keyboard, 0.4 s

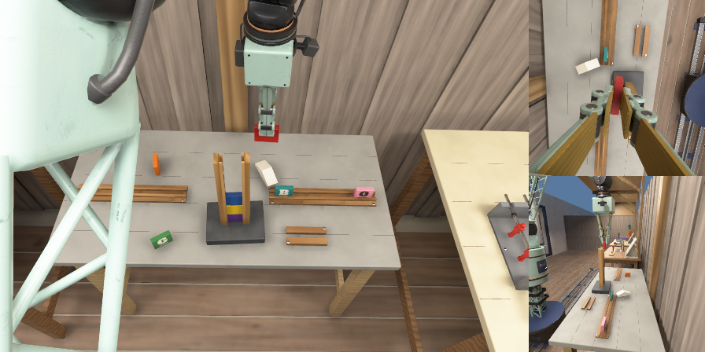R 28 617 568, 2 100 2, -6 2 -100, 13. Base. Camera 1017, 3 82 57, 100 -4 0

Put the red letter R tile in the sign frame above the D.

> a63 r6 s36 q5 x12
